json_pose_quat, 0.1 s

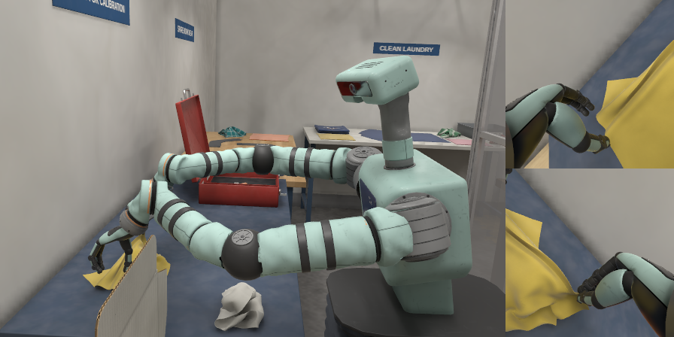R 710 -154 66, 0 0 -100, 100 2 0, 0, tips 11 30 105, 18 38 104, 3 39 105. L 707 54 54, 0 0 -100, -100 -2 0, 46, tips 12 -10 104, 18 -69 105, 4 -69 106. Base. Camera 357 1011 528, 4 -97 -23, -100 -5 4
{"right": {"position": [0.710, -0.154, 0.066], "rotation": [0.000, 0.701, 0.713, -0.002], "gripper": 0.000, "thumb": [0.011, 0.030, 0.105], "index": [0.018, 0.038, 0.104], "middle": [0.003, 0.039, 0.105]}, "left": {"position": [0.707, 0.054, 0.054], "rotation": [0.001, -0.713, 0.702, -0.002], "gripper": 0.046, "thumb": [0.012, -0.010, 0.104], "index": [0.018, -0.069, 0.105], "middle": [0.004, -0.069, 0.106]}, "base": [0.000, 0.000, 0.000]}

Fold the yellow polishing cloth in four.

{"right": {"thumb": [0.013, 0.044, 0.101], "index": [0.017, 0.034, 0.102], "middle": [0.004, 0.036, 0.103]}, "left": {"position": [0.707, 0.053, 0.051], "middle": [0.004, -0.069, 0.105]}}
